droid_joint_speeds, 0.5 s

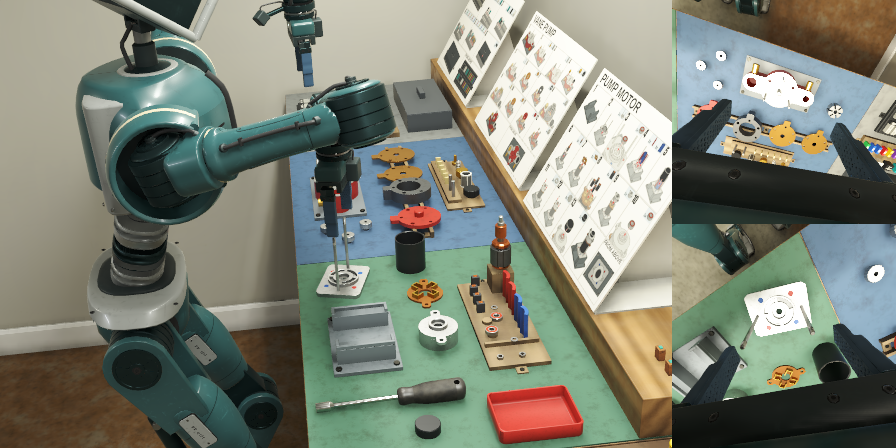R joints 107 20 -107 120 98 -73 118, 329 -32 139, 1 0 -100, 38 93 0, 104. L joints 0 116 18 120 -59 91 -146, 327 349 303, 0 0 -100, 0 100 0, 110. Torso joints 427. Base. Camera 153 -1460 845, 10 89 -45, 98 -15 -8

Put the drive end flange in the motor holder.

[0.01, 0.04, 0.00, 0.05, -0.01, 0.00, 0.01, 0.05, 0.00, 0.00, 0.00, 0.00, 0.00, 0.00, 0.00, 0.00, 0.000, 0.000, 0.000, 0.000]
